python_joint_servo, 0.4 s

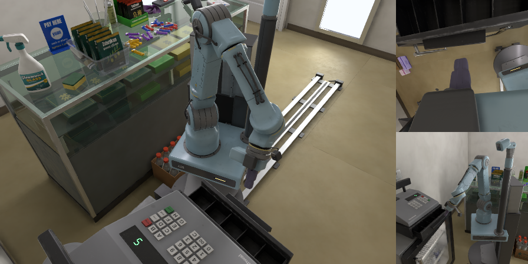R joints -38 4 16 123 -55 49 91, 368 274 126, 52 -3 -86, -31 -94 -16, 0. Torso joints 423. Base. Camera 885 341 827, -66 -29 -70, -39 92 -1
arm.servo_j([-0.669, 0.075, 0.276, 2.151, -0.958, 0.863, 1.584])
arm.gripper.move(0.000)
torso.move(0.423)
base.move(0.000, 0.000, 0.000)

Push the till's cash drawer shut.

arm.servo_j([-0.696, 0.144, 0.272, 2.205, -1.059, 0.785, 1.769])
